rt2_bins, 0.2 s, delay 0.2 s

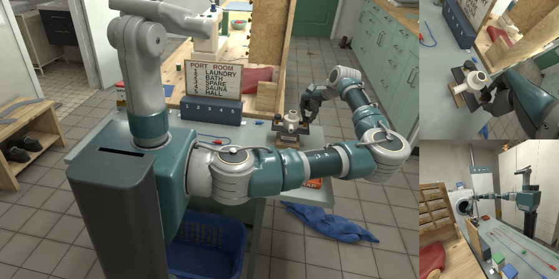R 594 -371 1008, 0 1 -100, 84 54 1, 10, tips 13 28 124, 16 64 124, 7 43 70, -10 40 62, -21 39 56. Base. Camera -380 -223 1558, 80 18 -58, 22 -97 0

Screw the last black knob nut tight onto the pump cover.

0 128 128 128 129 129 57 255 128 128 128 128 127 128 128 128 127 128 128 127 127 128 127 128 128 128
